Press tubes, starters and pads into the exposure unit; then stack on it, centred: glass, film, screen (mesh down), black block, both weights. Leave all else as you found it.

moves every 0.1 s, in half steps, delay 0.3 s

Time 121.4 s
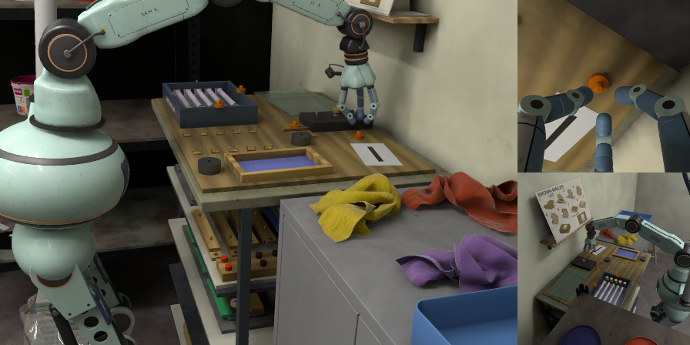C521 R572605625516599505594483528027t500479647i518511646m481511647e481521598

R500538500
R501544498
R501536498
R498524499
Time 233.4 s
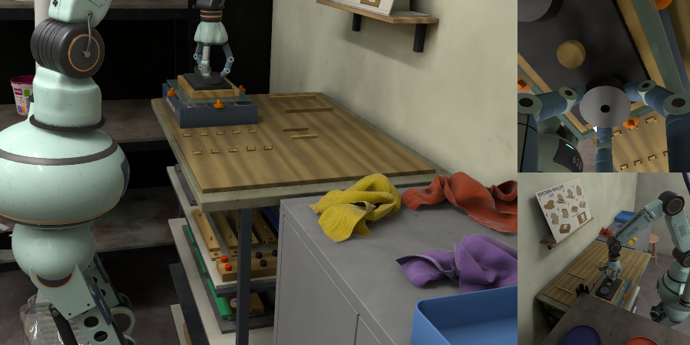C521 R470588664500600500574500432042t500472646i526515646m475515646e428474607

hold
R500500500t500519492i475485487m524487488
Rt500507498i491494497m509495497
Rt500499500i501500500m499500500
Rt500497500i502501500m497502500
Rt500495500i504502500m496502500
Rt500489500i508505500m491505500
Ri508505500
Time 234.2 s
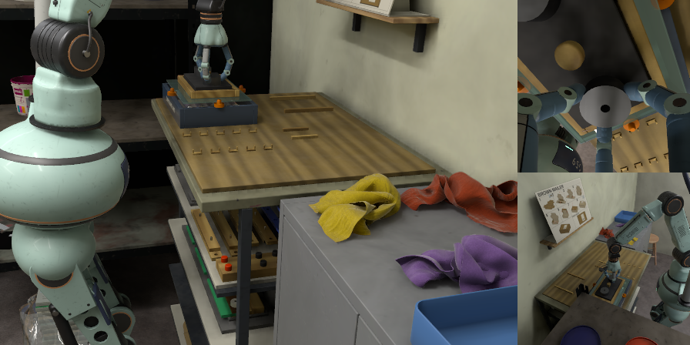C521 R470589664501600500574500432045t500471646i527515647m474516646e429474607

Ri505503500
Rt500498500
Rm499500501
hold
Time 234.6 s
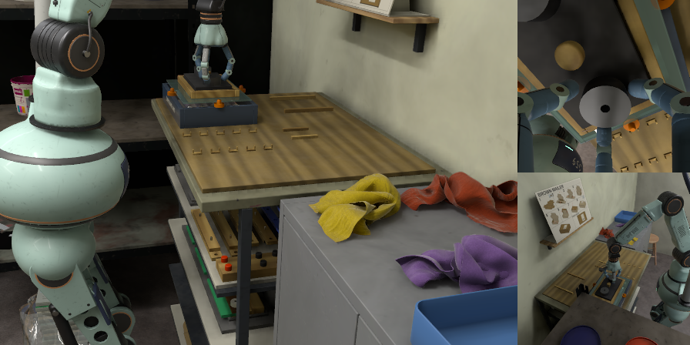C521 R470589664500600500574500432062t500461646i534519647m467520646e429474607

hold
R500496500
R500478500
R501456496
R501434478
R502422457
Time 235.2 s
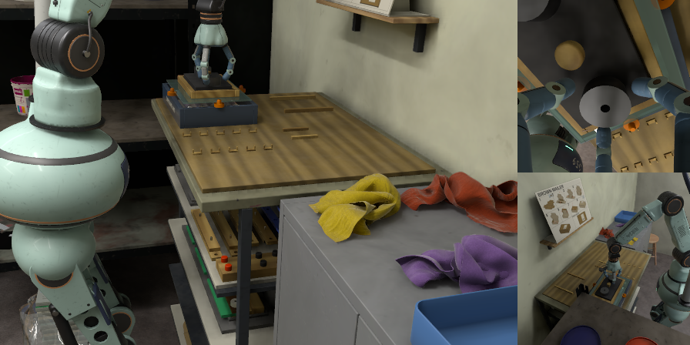C521 R470589664500600500574500432066t500459646i536520647m464521647e429474607

R502430432
R504448416
R504464426
R502476450
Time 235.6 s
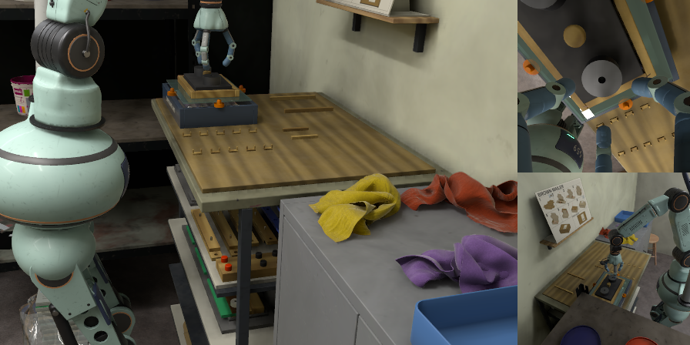C521 R470576659501600501574500432066t500459646i536520647m464521647e424470599

R501488476
hold
hold
hold
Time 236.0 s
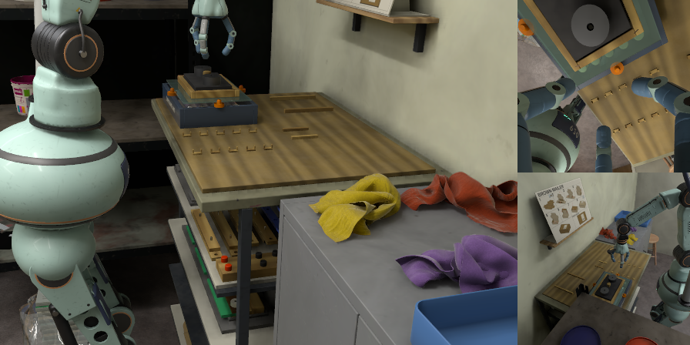C521 R471567644501600501574500432066t500459646i536520647m464521647e416465588

hold
hold
hold
hold
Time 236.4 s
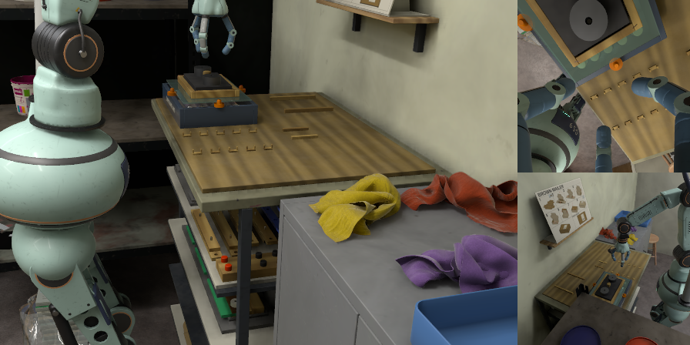C521 R471566643500600500574500432066t500459646i536520647m464521647e416465587

hold
hold
hold
hold
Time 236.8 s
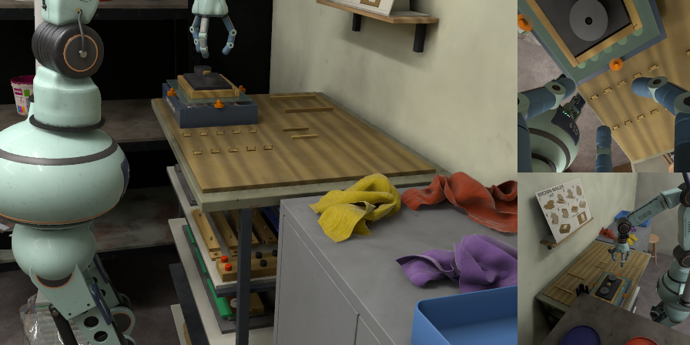C521 R471566643500600500574500432066t500459646i536520647m464521647e416465587

hold
hold
hold
hold
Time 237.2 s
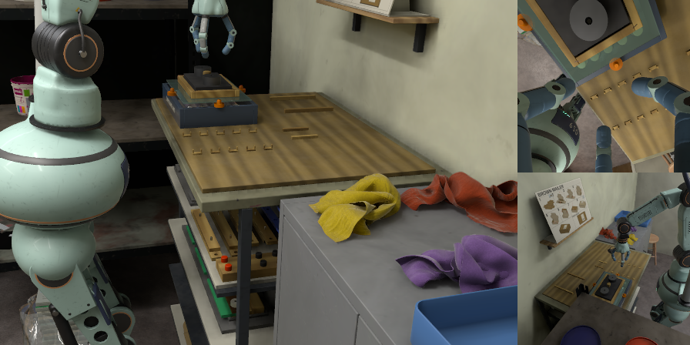C521 R471567643500600500574500432066t500459646i536520647m464521647e416465587

done
